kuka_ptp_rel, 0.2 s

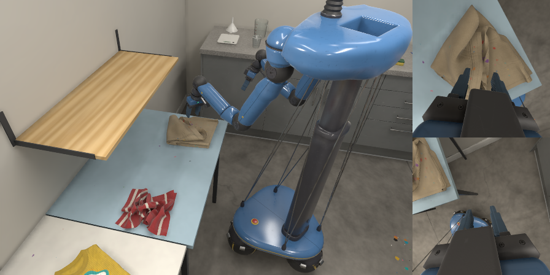R joints -3 11 116 13 -110 -16, 520 -142 957, 27 23 -94, 45 -89 -9, 40. L joints 2 17 96 -2 -101 -13, 578 242 892, 22 5 -97, -18 -98 -9, 50. Torso joints 687. Base. Camera -504 1165 1851, 56 -54 -62, -68 -73 2

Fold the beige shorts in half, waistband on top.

R: PTP_REL {A1 0.13, A2 0.00, A3 -0.06, A4 0.09, A5 0.03, A6 -0.09}
L: PTP_REL {A1 -0.10, A2 0.03, A3 -0.03, A4 -0.07, A5 -0.01, A6 0.08}
SET_base({forward 1.7, left -4.3, turn_left 1.52})
